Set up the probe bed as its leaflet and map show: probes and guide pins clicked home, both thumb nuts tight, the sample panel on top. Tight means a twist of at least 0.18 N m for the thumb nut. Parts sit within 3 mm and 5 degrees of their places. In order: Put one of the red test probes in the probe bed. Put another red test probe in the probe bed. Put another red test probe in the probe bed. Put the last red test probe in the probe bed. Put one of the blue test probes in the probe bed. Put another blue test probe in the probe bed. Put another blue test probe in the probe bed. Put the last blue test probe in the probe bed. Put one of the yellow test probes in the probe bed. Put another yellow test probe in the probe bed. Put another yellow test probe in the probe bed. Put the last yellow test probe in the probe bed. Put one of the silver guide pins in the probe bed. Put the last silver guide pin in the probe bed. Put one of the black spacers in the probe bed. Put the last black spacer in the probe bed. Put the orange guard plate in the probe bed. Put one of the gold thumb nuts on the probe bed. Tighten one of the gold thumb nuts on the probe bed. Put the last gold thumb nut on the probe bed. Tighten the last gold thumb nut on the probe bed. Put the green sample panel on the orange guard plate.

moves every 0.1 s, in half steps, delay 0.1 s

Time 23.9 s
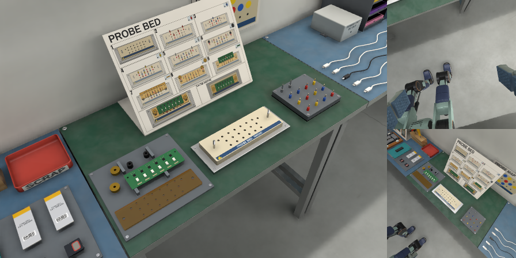C546 R610588368500600500585500553138e594485288

hold
B504499500
B515496500
B529492500
B541489499
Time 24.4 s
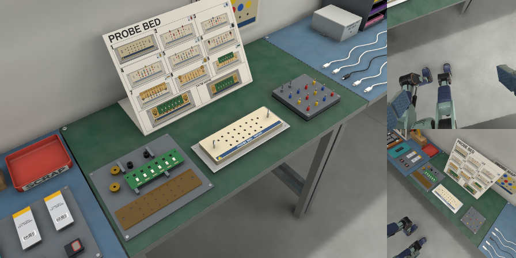C546 R609588372500600501585500553138e594485290

B550487499
B555485500
B556485500
B552486499
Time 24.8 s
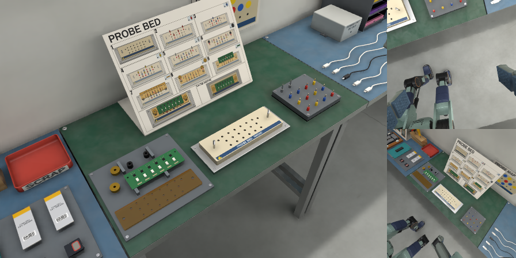C546 R603588394500600500585500553138e588485311

B545488499
B534491500
B520495500
hold
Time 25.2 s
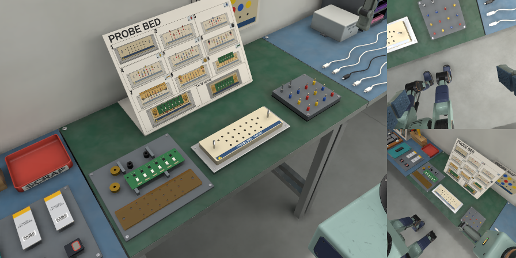C546 R598589413500600500585500553138e582485331

hold
hold
hold
hold
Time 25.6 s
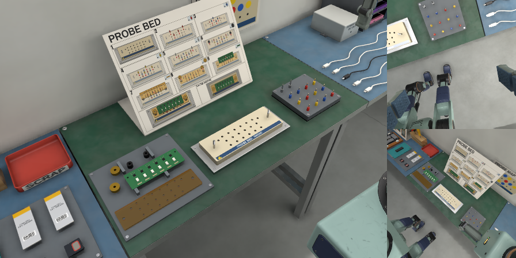C546 R598588412500600500585500552138e581485332

hold
R492520506500500500460
R482544514500500500460
R471568520500498500460
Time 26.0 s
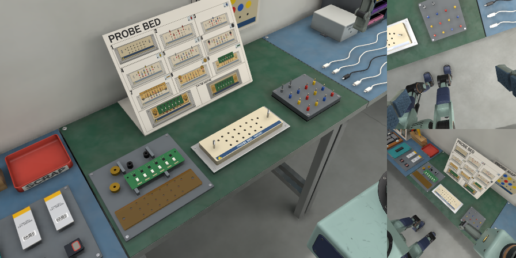C546 R597591413500600500585500552131e581485333

R466580523500498500460
R463588526500498500460
R462590527500496500460
R463590526503496500460
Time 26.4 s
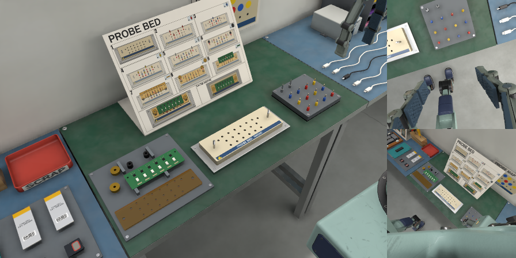C546 R589609418500600499584501554076e577489345

R463590526503498500460
R463588526501498501466
R463590526
R470586521501498499500
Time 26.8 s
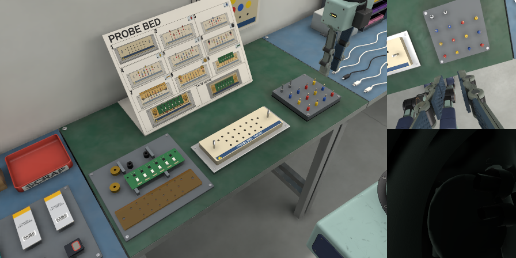C546 R581629424500600499583501555020e572498360

R477578517
R486564509501498501500
R494546503501498501500
R499524501
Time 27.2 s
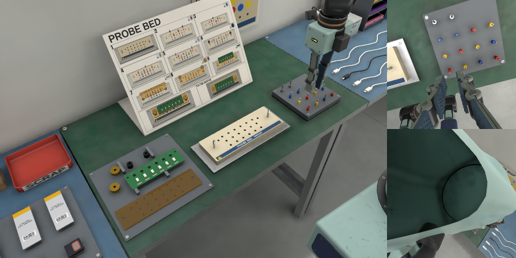C546 R576644427500600499583500556020e569507371

hold
hold
hold
hold
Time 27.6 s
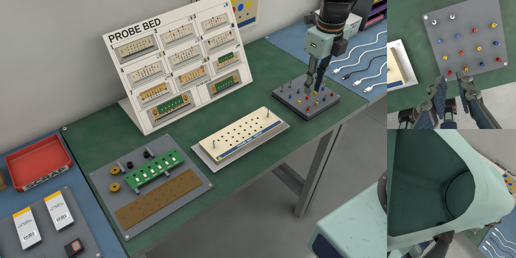C546 R576647427500600500582500557020e569509373

hold
R498524493
R497546489500498500500
R497556492
R498552496
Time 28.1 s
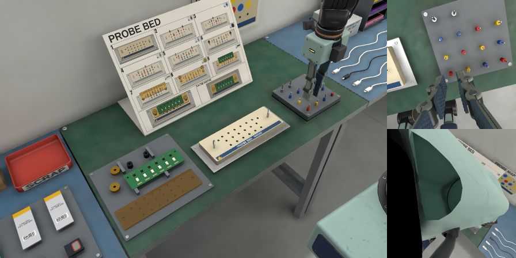C546 R576652426500600500582500557020e569511375

R499540499
R500526500
R500512500
hold
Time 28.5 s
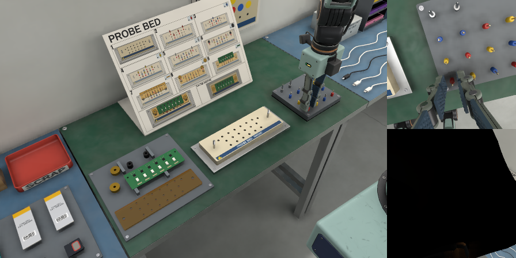C546 R576661425500600500582500557020e569516380

R500500500
R500500500500500500480
hold
hold
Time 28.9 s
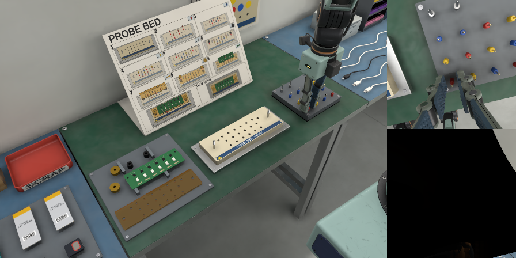C546 R576662425500600500582500557018e569517380

hold
hold
hold
R500496500
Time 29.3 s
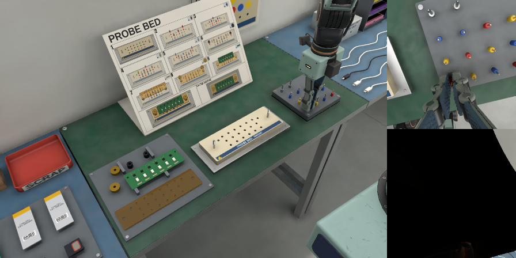C546 R576662425500600500582500557006e569517380

R500480500
R497460500
R486436495
R470424489e475452447
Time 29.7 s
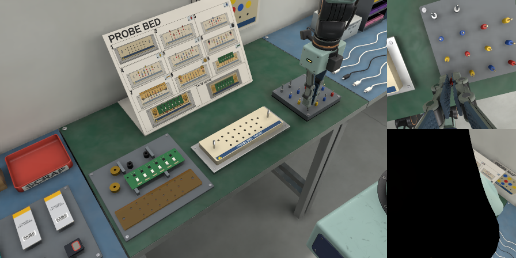C546 R575655425500600500582500557006e569514378

R441446476
R411478464
R393496460
R392500458
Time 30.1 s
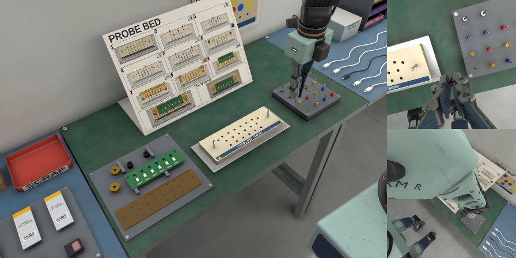C546 R560646419500600500582500557006e562506367

R396500459
R396500459
R396500459
R393500460
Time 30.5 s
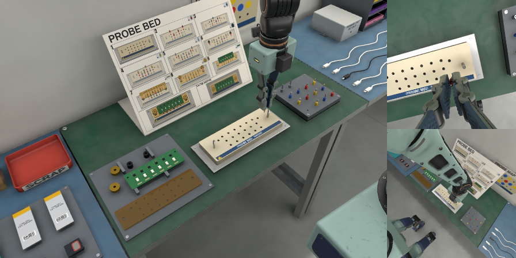C546 R537646410500600500582500557006e550505360

R396502459
R401508461e448512468
R425528469
R450546481
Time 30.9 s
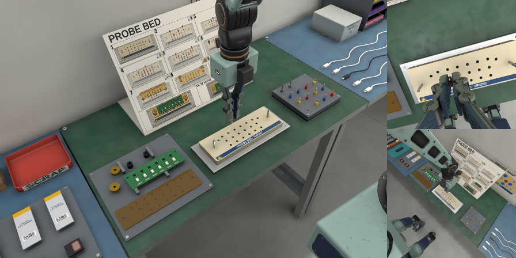C546 R515647401501600500582500557006e538507353

R478540491
R494520497
R500506500501500501500
hold
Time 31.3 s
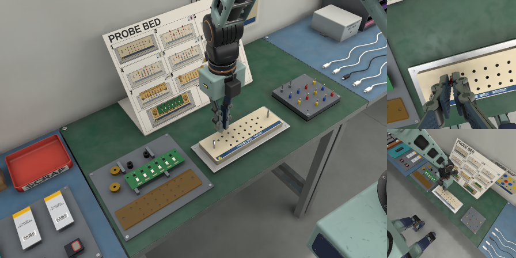C546 R510654399500600500582500557006e532512354

hold
hold
R501504499
R501508496
R501512496
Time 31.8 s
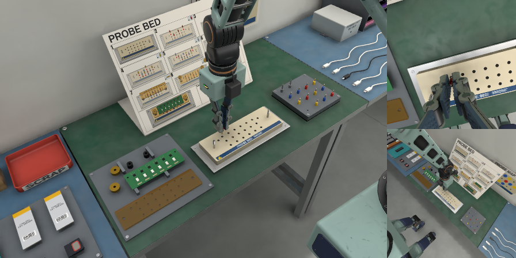C546 R510655399500600500582500557006e532512354

R500514500
R500510500
hold
hold
